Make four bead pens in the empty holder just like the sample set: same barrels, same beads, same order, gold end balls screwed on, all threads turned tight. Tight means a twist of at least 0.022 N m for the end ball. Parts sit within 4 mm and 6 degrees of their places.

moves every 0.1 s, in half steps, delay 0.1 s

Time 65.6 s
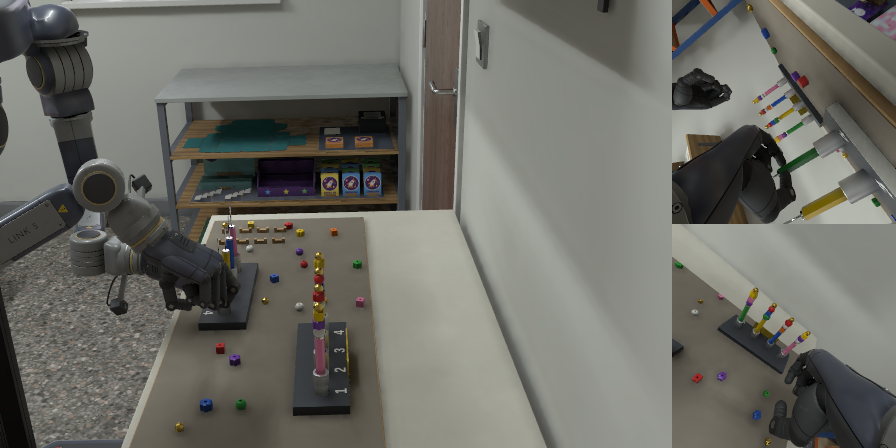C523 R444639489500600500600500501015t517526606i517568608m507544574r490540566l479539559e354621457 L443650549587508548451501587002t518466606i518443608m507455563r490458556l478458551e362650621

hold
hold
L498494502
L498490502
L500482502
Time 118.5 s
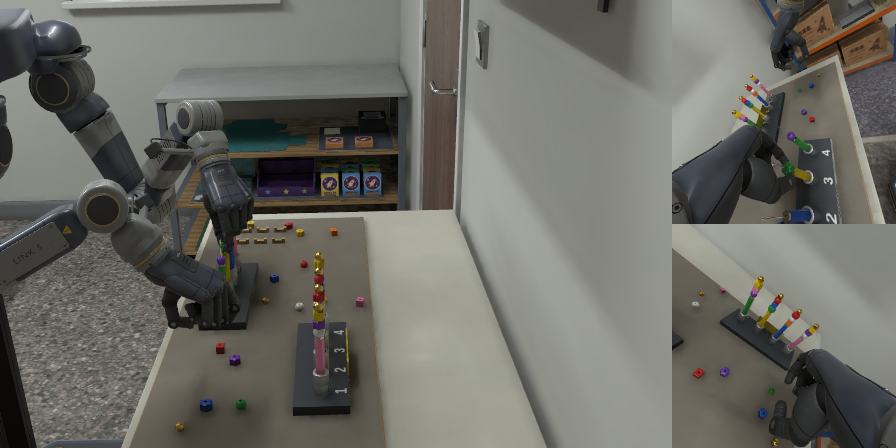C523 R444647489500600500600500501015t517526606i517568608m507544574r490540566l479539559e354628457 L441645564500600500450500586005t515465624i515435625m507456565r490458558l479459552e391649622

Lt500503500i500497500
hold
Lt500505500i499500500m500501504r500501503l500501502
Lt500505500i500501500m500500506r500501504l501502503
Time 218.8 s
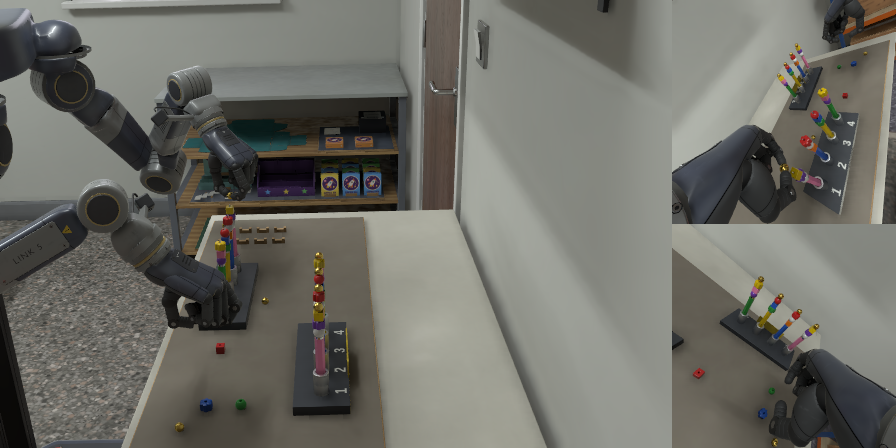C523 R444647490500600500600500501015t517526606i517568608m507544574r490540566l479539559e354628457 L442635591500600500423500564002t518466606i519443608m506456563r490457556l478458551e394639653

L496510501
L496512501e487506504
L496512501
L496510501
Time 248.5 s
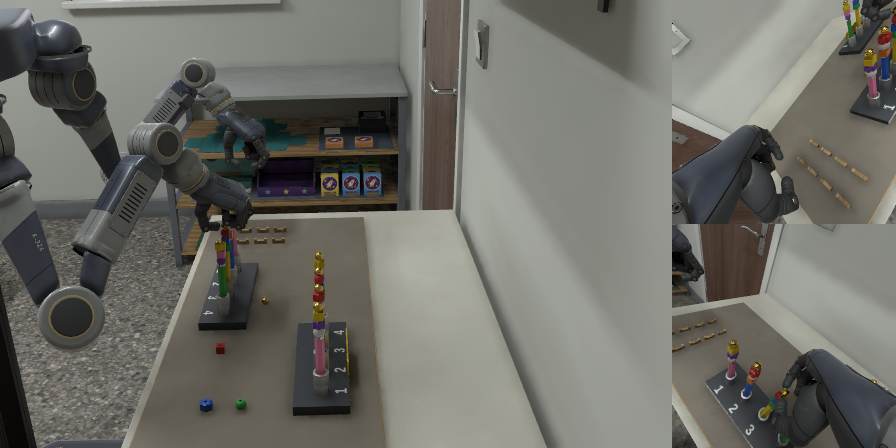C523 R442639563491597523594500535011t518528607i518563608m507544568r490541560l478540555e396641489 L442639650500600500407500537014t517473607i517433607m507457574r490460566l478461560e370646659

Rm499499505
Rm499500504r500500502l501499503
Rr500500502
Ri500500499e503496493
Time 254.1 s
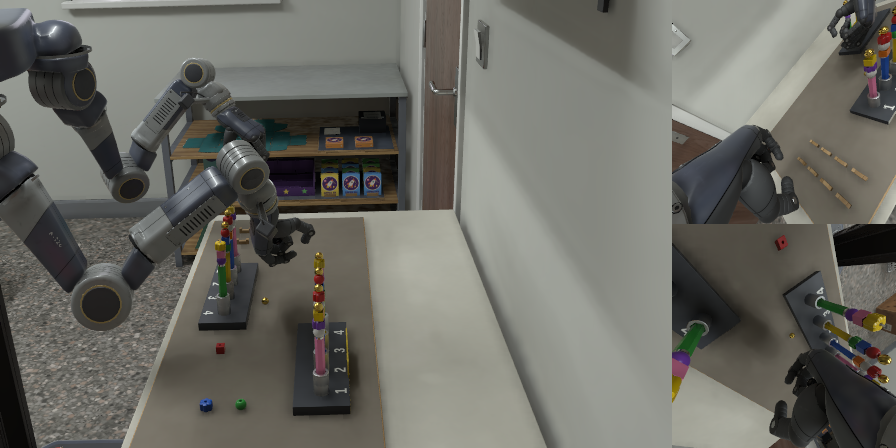C523 R477649561573551545435573522014t517527606i517567607m506543574r490540566l479539559e399644514 L442639650500600500407500537014t517473607i517433607m507457574r490460566l478461560e370646659

R497514495508528522500
R497514495508528520500
R496514497508528522500
R494514499508528522500
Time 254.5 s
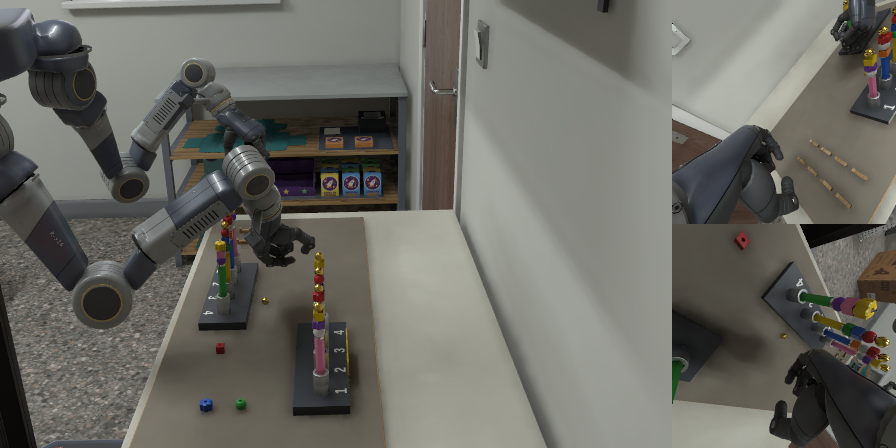C523 R477653560572561533431559541014t517527606i517567607m506543574r490540566l479539559e400644515 L442639650500600500407500537014t517473607i517433607m507457574r490460566l478461560e370646659

R494512499508526520500
R496510497506518513500
R498502498501506504500
hold
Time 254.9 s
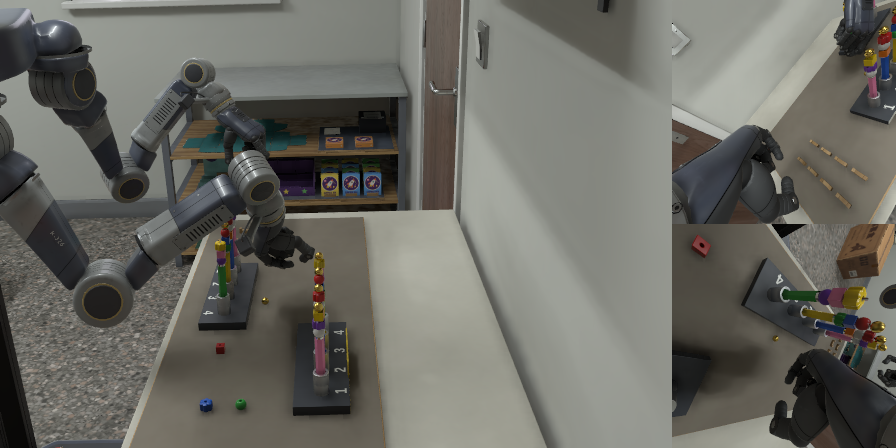C523 R476655560570567526432551553014t517527606i517567607m506543574r490540566l479539559e399644516 L442639650500600500407500537014t517473607i517433607m507457574r490460566l478461560e370646659

hold
R494506499502512509500
R492512500507524520500
R492514500508528524500
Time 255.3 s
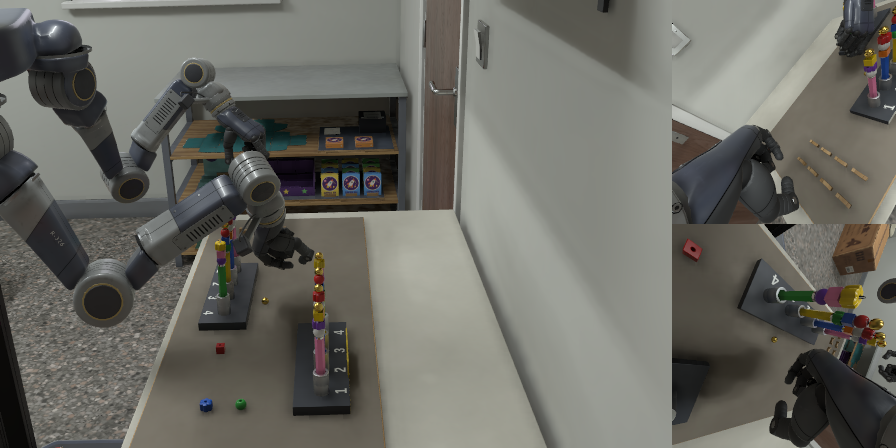C523 R475656560567572521433544560014t517527606i517567607m506543574r490540566l479539559e399645517 L442639650500600500407500537014t517473607i517433607m507457574r490460566l478461560e370646659

R492514500508528524500
R489514502508528524500
R487514502506526523500
R487512502506526523500
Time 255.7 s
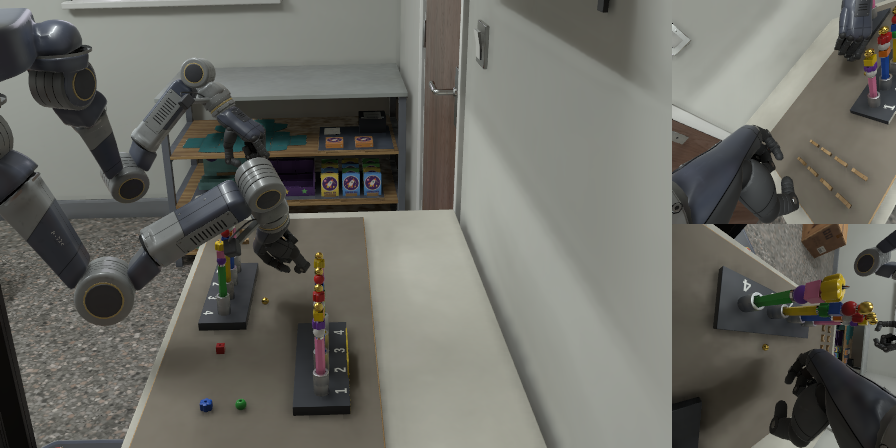C523 R473660560556582512441529575014t517527606i517567607m506543574r490540566l479539559e399645519 L442639650500600500407500537014t517473607i517433607m507457574r490460566l478461560e370646659

R487512502506528523500
R487514504505528525500
R485512505505526525500
R485510505505526525500
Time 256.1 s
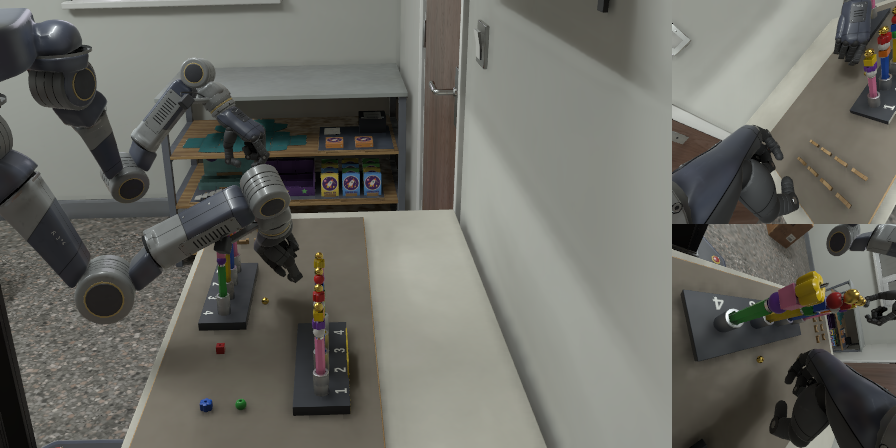C523 R470664561541591506454515587014t517527606i517567607m506543574r490540566l479539559e399645520 L442639650500600500407500537014t517473607i517433607m507457574r490460566l478461560e370646659

R483512505503526525500e503500496
R482512507503524527500
R481512505503524527500
R477510506503522527500
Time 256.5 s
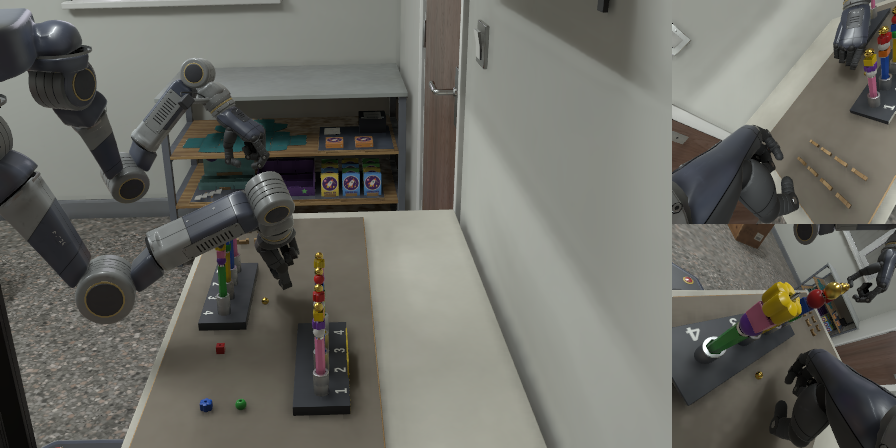C523 R466667562522598502470505595014t517527606i517567607m506543574r490540566l479539559e399645520 L442639650500600500407500537014t517473607i517433607m507457574r490460566l478461560e370646659

R473510505501520529500
R475514503499516526500
R477518502498510520500
R484518499500506512500
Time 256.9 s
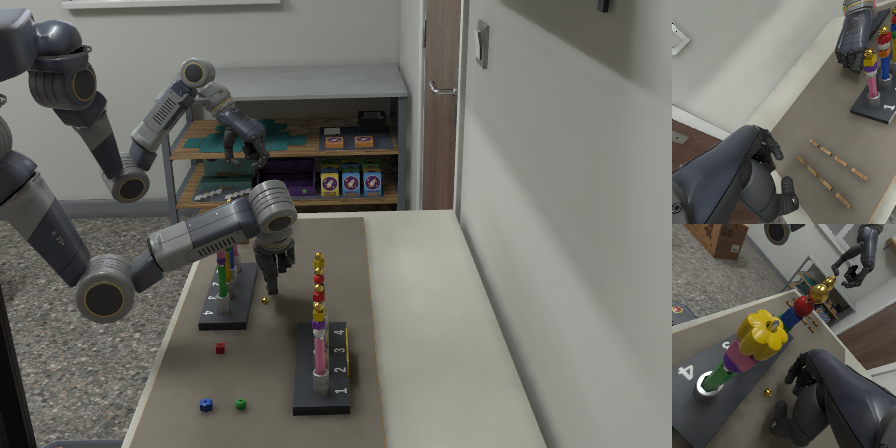C523 R460670563503600500481500598014t517527606i517567607m506543574r490540566l479539559e398645521 L442639650500600500407500537014t517473607i517433607m507457574r490460566l478461560e370646659

R492514499
R496508497
R498502498500500500500
hold
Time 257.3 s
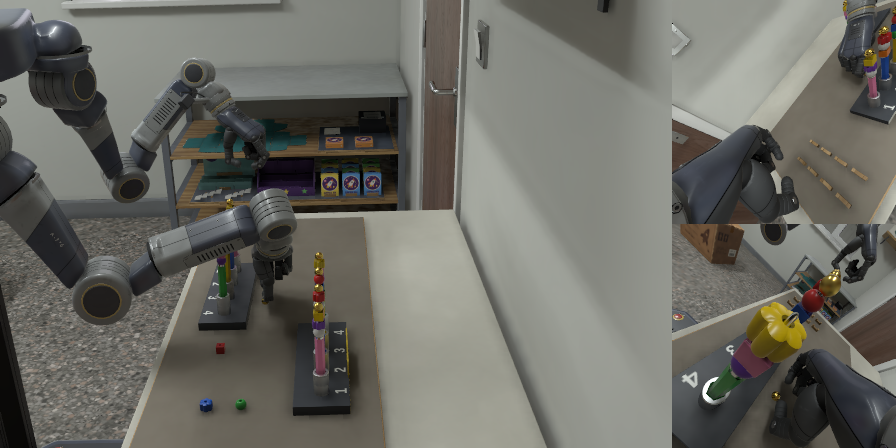C523 R459672563500600500482500598014t517527606i517567607m506543574r490540566l479539559e397646521 L442639650500600500407500537014t517473607i517433607m507457574r490460566l478461560e370646659

hold
R498506500
R498512500
R496520497
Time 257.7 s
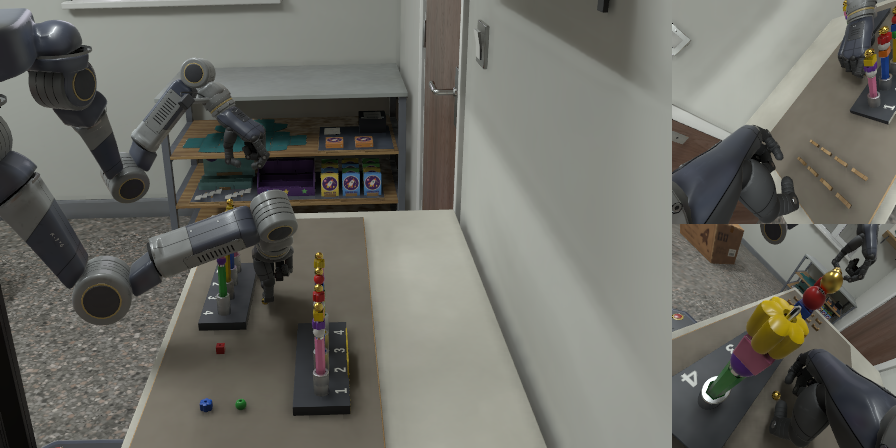C523 R459674564500600500482500598014t517527606i517567607m506543574r490540566l479539559e397646521 L442639650500600500407500537014t517473607i517433607m507457574r490460566l478461560e370646659

R496524497
R498520500500500500500
R500512500
hold
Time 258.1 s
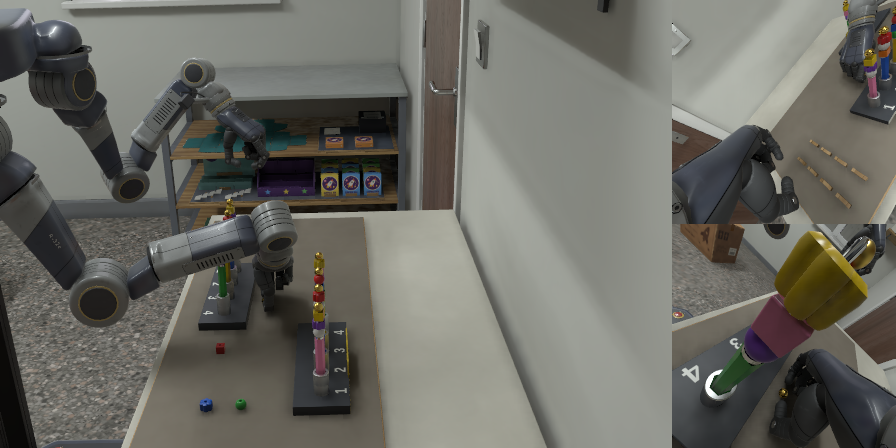C523 R459678564500600500482500598014t517527606i517567607m506543574r490540566l479539559e396647521 L442639650500600500407500537014t517473607i517433607m507457574r490460566l478461560e370646659

hold
R498500498t500504500i500497501
Rt501505500i501496501
hold
Ri500495500
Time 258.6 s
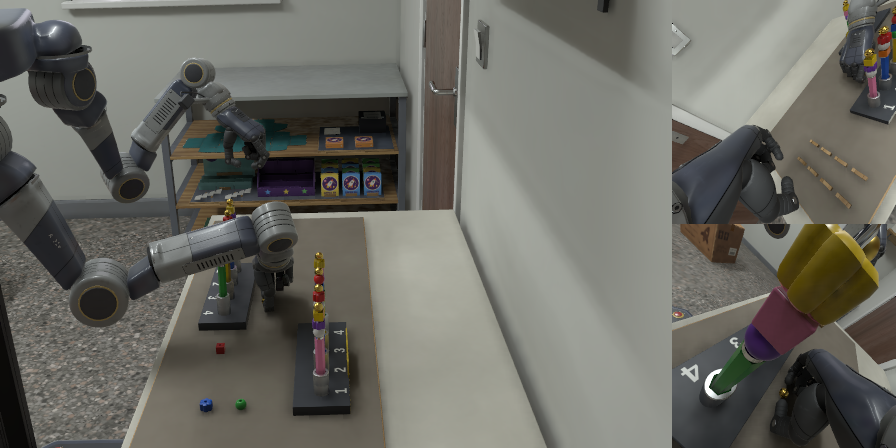C523 R459678564500600500482500598009t517530606i518565608m506543574r490540566l479539559e396647521 L442639650500600500407500537014t517473607i517433607m507457574r490460566l478461560e370646659

Ri500495500
Rt500501500i500495500
Rt500502500i501495500m500500501
Rt500503500i501495500
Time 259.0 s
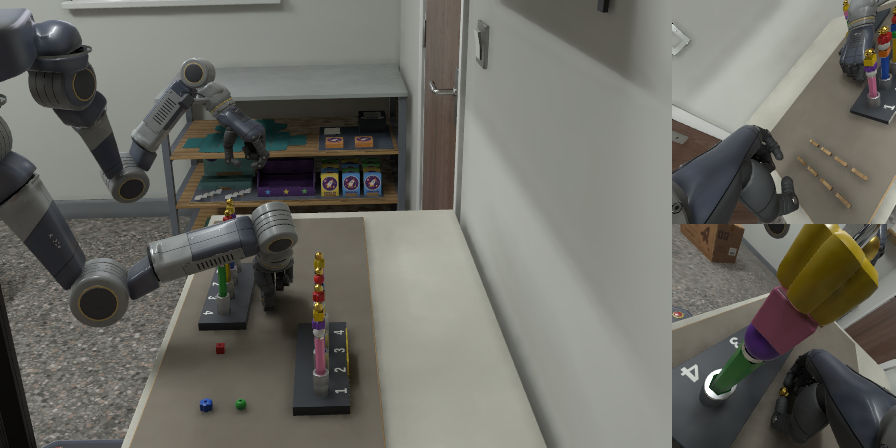C523 R459678564500600500482500598005t518532606i518561608m506543574r490540566l479539559e396647521 L442639650500600500407500537014t517473607i517433607m507457574r490460566l478461560e370646659

Rt500503500i501495500
Rt500500499i500499499
Rt500502498i500498498m500500498r500500498l500501499
Rt500503498i500497498m500500497r500500497l501500497
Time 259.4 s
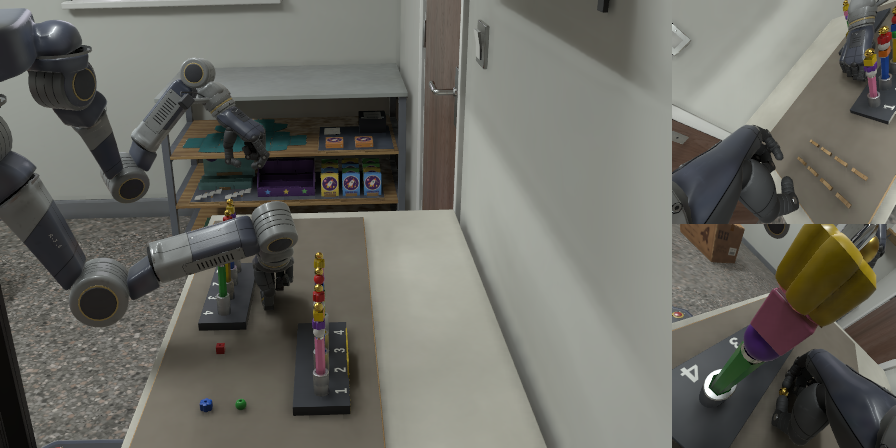C523 R459678564500600500482500598003t518533606i519559608m506543574r490540566l479539559e396647521 L442639650500600500407500537014t517473607i517433607m507457574r490460566l478461560e370646659

hold
R498496498t500504499i500496499m500500497r500500497l501500497
R498490498i501496499m500500497r500500497l501500497
R498486500i501496499m500500497
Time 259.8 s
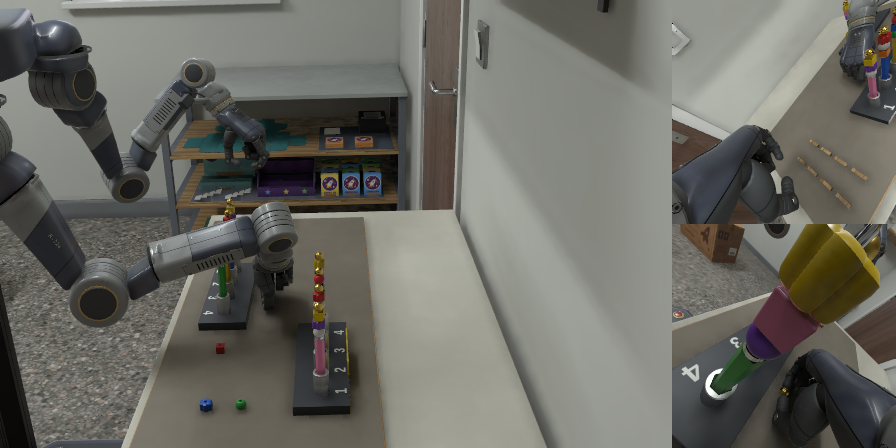C523 R459678563500600500482500598002t518534606i518558607m506543571r490540562l479539556e396647521 L442639650500600500407500537014t517473607i517433607m507457574r490460566l478461560e370646659

R498488500t501504498i501495498m500500497r500500497l500500498
R498492500t501505498m500500497r500500497l500500498
hold
Rm500500497r499501498l500501498
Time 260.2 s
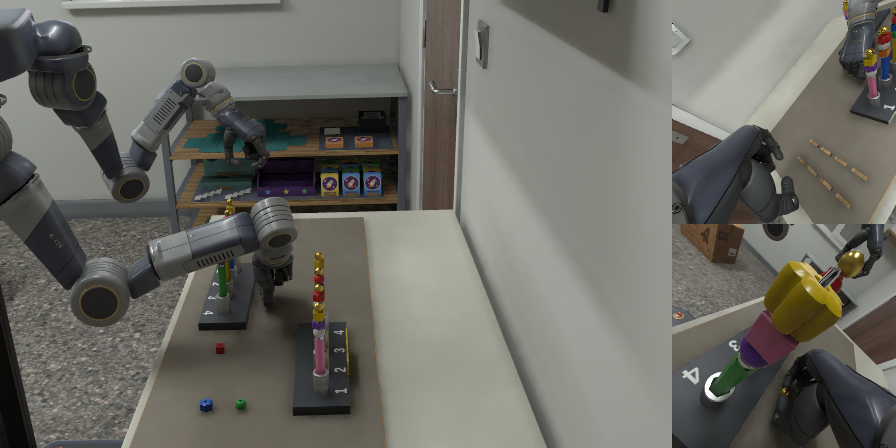C523 R458676563500600500482500598002t518534606i519557607m506543567r491540559l479539553e396646521 L442639650500600500407500537014t517473607i517433607m507457574r490460566l478461560e370646659

hold
hold
R498494498m500501498r500501499l500501499e501492504 L498492498e498494502
R498484498e501482504 L498482498e498484502
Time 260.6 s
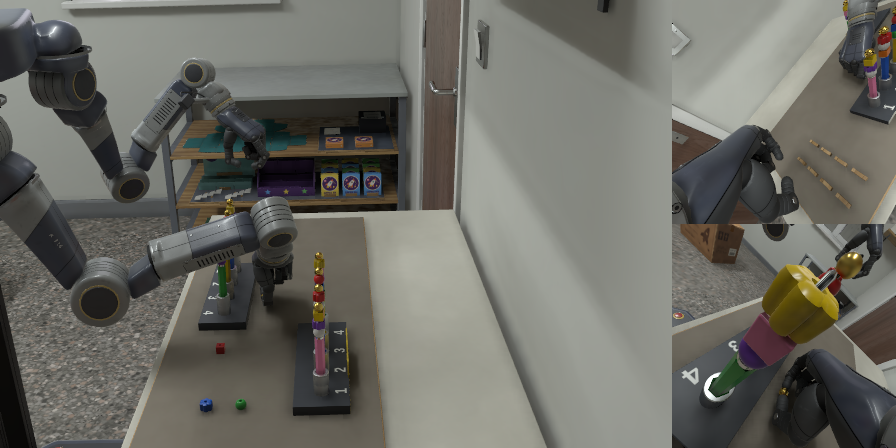C523 R459676563500600500482500598002t518534606i519557607m506543564r490541557l479540552e396646521 L442639650500600500407500537014t517473607i517433607m507457574r490460566l478461560e370645659

R498472500e502472502 L498472500e500474500
R498464500m500501499r500501499l500501499e502464500 L498464500e500464500
R498454498e504458501 L498454498e502458502
R498446498e504456499 L498446498e507452507
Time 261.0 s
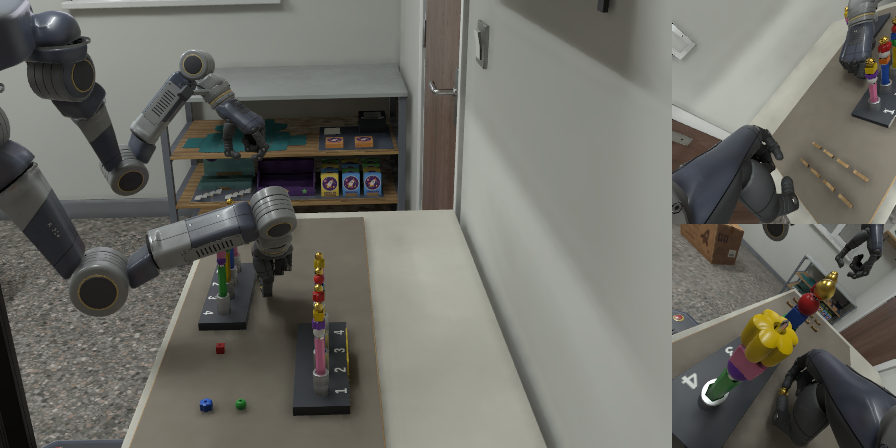C523 R459669564500600500482500598002t518534606i519557607m506545563r490542556l478541551e396638521 L442632650500600500407500537014t517473607i517433607m507457574r490460566l478461560e370638660

R498448498e504456499 L498448498e505454507
R498456498e502458500 L498454500e502458502
R498460500e502458500 L496458499e500460498
R498460500e502458500 L498458498e500460498
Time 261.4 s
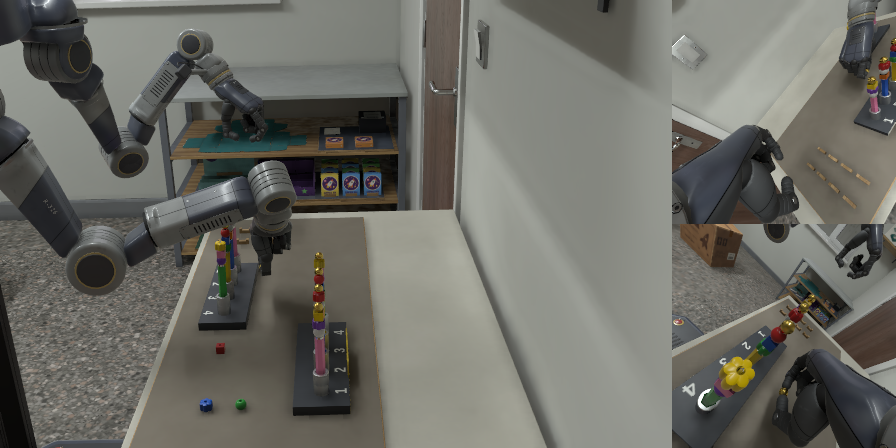C523 R459658563500600500482500598003t518534606i519557607m506545562r490542556l478542550e397629521 L442622650500600500407500537014t517473607i517433607m507457574r490460566l478461560e370628660

R498458498e502458500 L498458498e500460500
R496460497e502460500 L498460498e498460500
R496458499e502458500 L498460498e498460500
R498458500e502458500 L498458498e500460500
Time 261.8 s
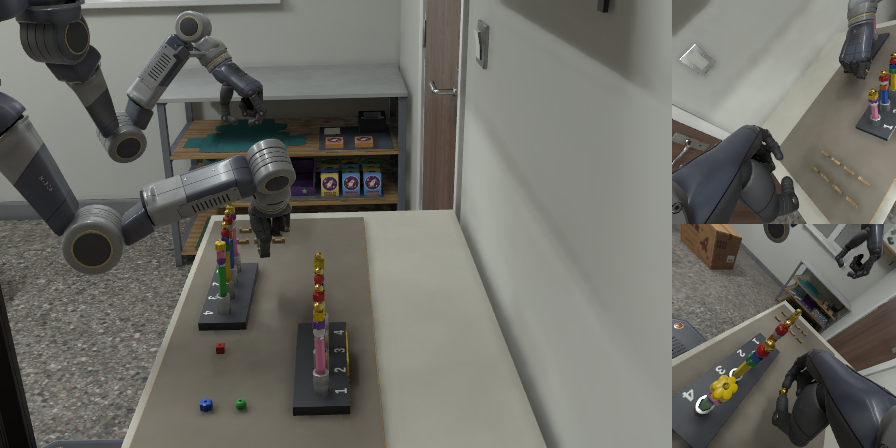C523 R459649563500600500482500598003t518534606i519557607m506545562r490542556l478542550e397620521 L442613650500600500407500537014t517473607i517433607m507457574r490460566l478461560e370619660

R498458498e502458500 L496458499e500460500
R498460498e502458500 L496458499e500460500
R498460498e502458500 L498458498e500460498
R498458498e502458500 L498458498e500460498
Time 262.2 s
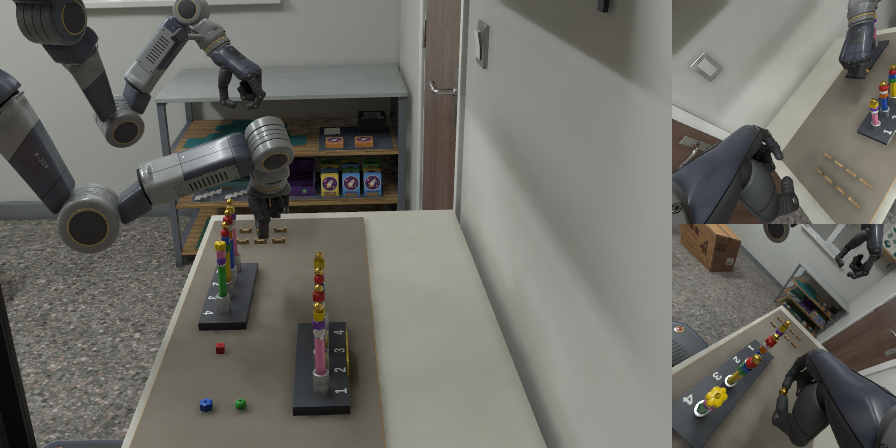C523 R459640563500600500482500598003t518534606i519557607m506545562r490542556l478542550e397611521 L442603650500600500407500537014t517473607i517433607m507457574r490460566l478461560e370610660

R498456500e502458500 L498458498e500458500
R498458500e502458500 L498458498e500458500
R498460498e502458500 L498458500e500460500
R496464497e500460500 L498462500e496462497
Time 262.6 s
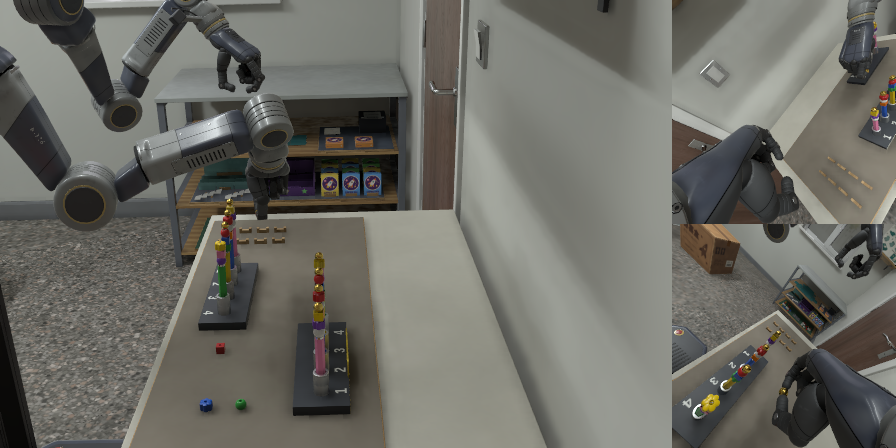C523 R459631564500600500482500598003t518534606i519557607m506545562r490542556l478542550e397601521 L442594650500600500407500537014t517473607i517433607m507457574r490460566l478461560e370600660

R496472497e498462500 L496472497e493468493
R498482498e500476500 L496484497e495480493
L498492498
R498498500
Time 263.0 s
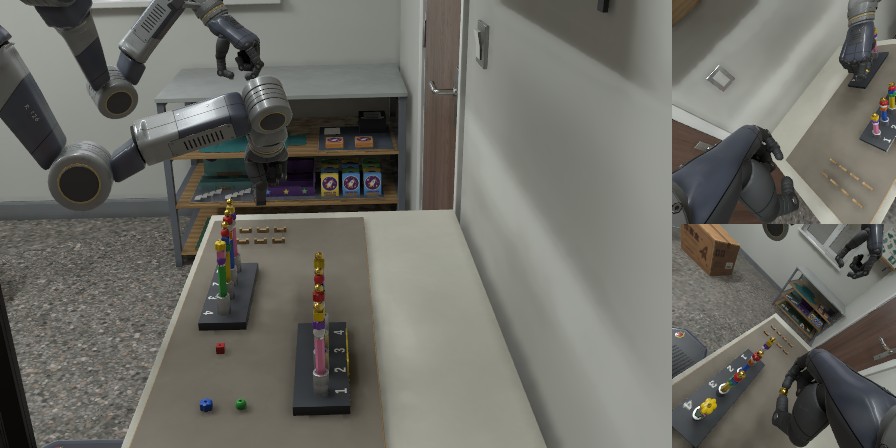C523 R459626563500600500482500598003t518534606i519557607m506545562r490542556l478542550e396596521 L442590650500600500407500537014t517473607i517433607m507457574r490460566l478461560e369596659

hold
hold
hold
R500496498503500496500
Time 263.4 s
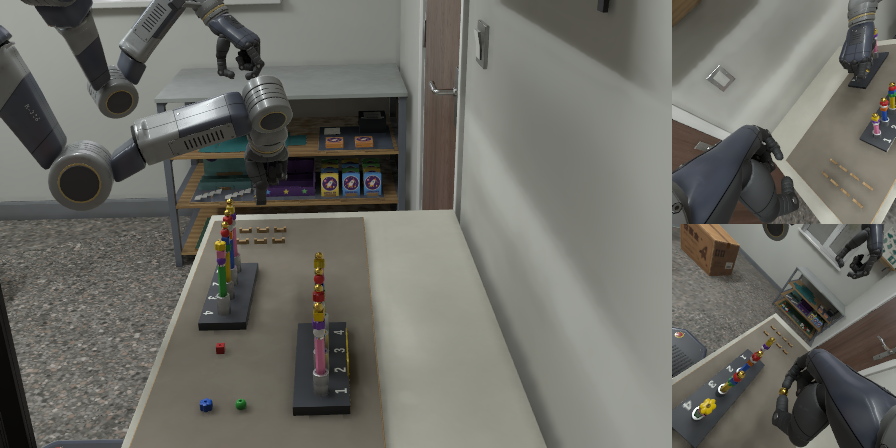C523 R459626564500600500482500598003t518534606i519557607m506545562r490542556l478542550e396596521 L442589650500600500407500537014t517473607i517433607m507457574r490460566l478461560e369596659

R502496498505500493500
R504494501511500486500
R506492503516500481500
R507488503521500477500
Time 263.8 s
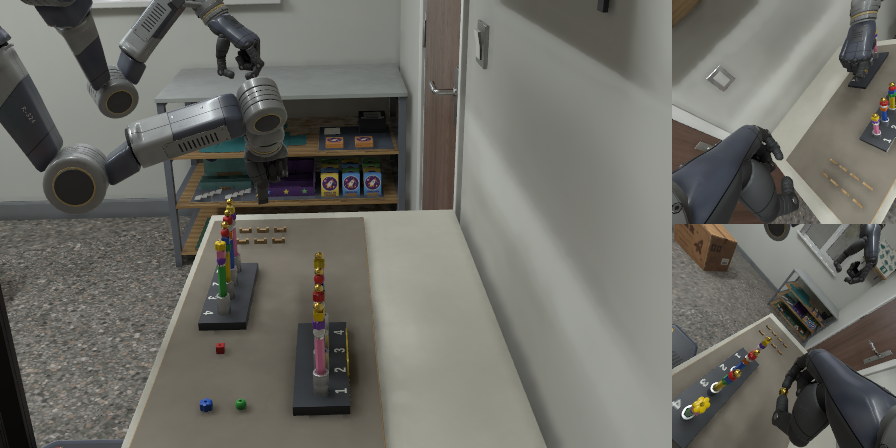C523 R460625564510599508482494598003t518534606i519557607m506545562r490542556l478542550e393598521 L442589650500600500407500537014t517473607i517433607m507457574r490460566l478461560e369596659

R509486504523500474500
R509486504526502472500
R510484502526504472500
R508482501526504472500
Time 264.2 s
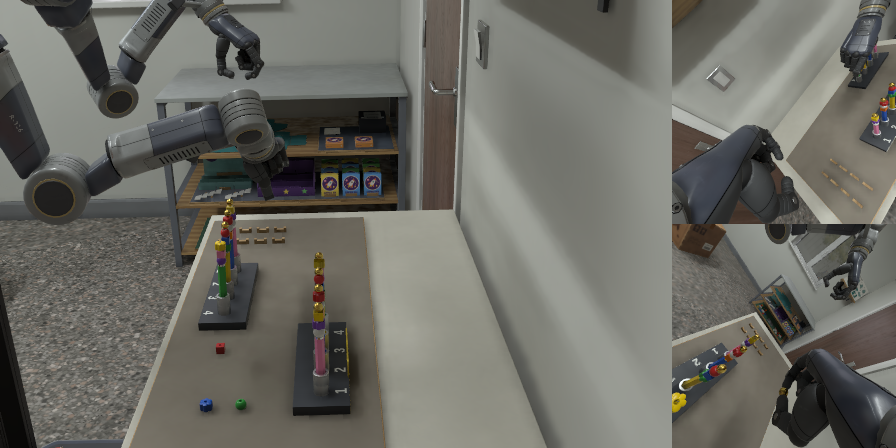C523 R464622566530592525481480596003t518534606i519557607m506545562r490542556l478542550e385602519 L442589650500600500407500537014t517473607i517433607m507457574r490460566l478461560e369596659

R508482501524504472500
R508482501524506472500
R506480499525508474500
R505478497525510474500
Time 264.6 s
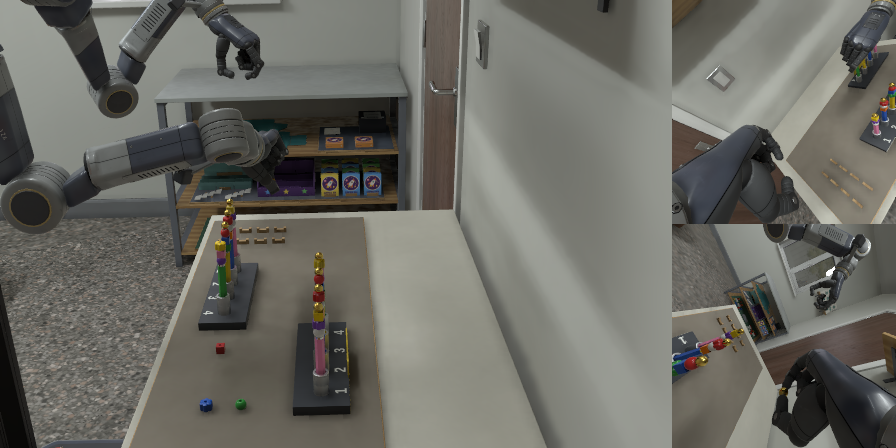C523 R467617567549578539479467592003t518534606i519557607m506545562r490542556l478542550e377605519 L442589650500600500407500537014t517473607i517433607m507457574r490460566l478461560e370596659

R505476497525510474500
R505478495527512477500
R503478493526516479500
R504478491524518478500
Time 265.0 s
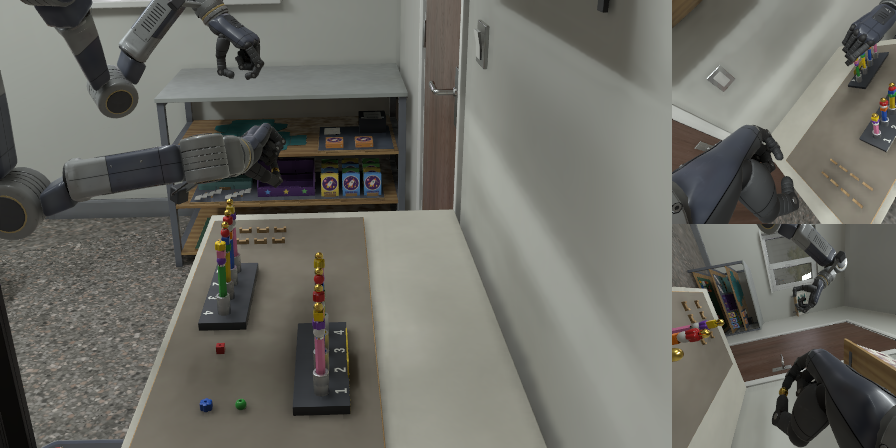C523 R469611567566559546481453586003t518534606i519557607m506545562r490542556l478542550e368606518 L442589650500600500407500537014t517473607i517433607m507457574r490460566l478461560e370596659

R502478490524518480500
R503478486526520482500
R503480482525524484500
R502482480525526488500
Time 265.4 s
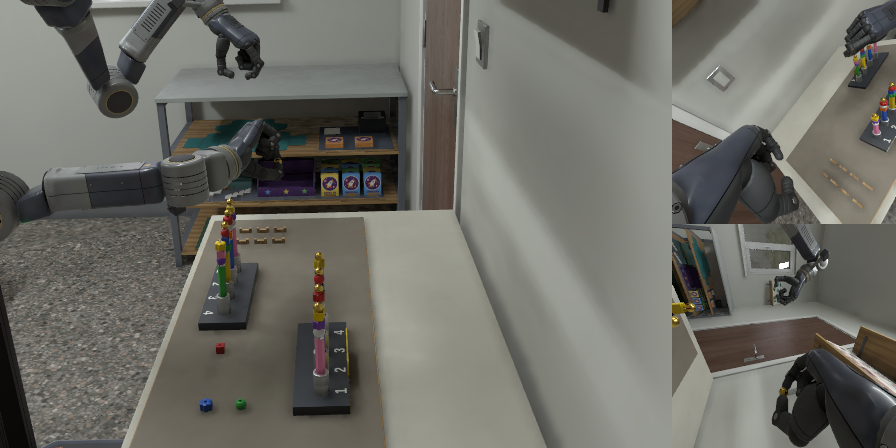C523 R470606564580540544487440579003t518534606i519557607m506545562r490542556l478542550e359607517 L442589650500600500407500537014t517473607i517433607m507457574r490460566l478461560e370596659

R500484480524526492500
R500488478523528496500
R500490476521530498500
R501494472520530502500
